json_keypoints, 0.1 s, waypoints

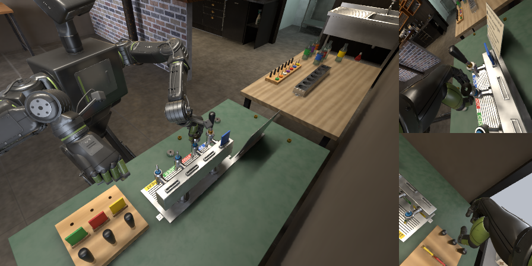R 480 -282 1137, 1 1 -100, 100 -2 1, 15, tips 17 26 106, 17 68 108, 6 43 74, -10 41 66, -22 39 59. L 525 69 1008, 0 -1 -100, 6 -100 1, 34, tips 16 -21 124, 24 -71 125, 6 -70 125, -10 -43 56, -22 -42 51. Base. Camera 817 -446 1590, -34 64 -69, 87 49 3
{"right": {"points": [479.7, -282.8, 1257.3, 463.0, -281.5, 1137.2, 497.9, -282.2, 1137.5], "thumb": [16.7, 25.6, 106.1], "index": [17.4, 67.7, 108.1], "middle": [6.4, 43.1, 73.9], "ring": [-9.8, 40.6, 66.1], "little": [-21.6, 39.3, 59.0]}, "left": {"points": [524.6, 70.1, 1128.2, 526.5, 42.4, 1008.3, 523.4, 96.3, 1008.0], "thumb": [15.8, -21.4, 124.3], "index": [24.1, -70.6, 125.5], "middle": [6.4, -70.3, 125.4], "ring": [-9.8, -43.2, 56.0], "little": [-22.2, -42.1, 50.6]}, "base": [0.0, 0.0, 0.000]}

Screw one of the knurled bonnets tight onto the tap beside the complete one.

{"right": {"points": [480.0, -281.8, 1257.5, 463.1, -281.0, 1137.4, 497.9, -281.4, 1137.5], "thumb": [17.3, 25.2, 107.0], "index": [17.4, 67.6, 108.1], "middle": [6.4, 43.5, 73.2], "ring": [-9.8, 40.6, 66.2], "little": [-21.5, 39.3, 58.7]}, "left": {"points": [525.3, 70.2, 1122.7, 525.9, 50.0, 1002.9, 523.7, 88.9, 1002.6], "thumb": [17.6, -38.6, 120.2], "index": [22.8, -61.7, 123.4], "middle": [6.0, -61.9, 122.2], "ring": [-10.0, -42.5, 55.9], "little": [-21.6, -41.2, 51.1]}, "base": [-0.2, -0.3, 0.001]}
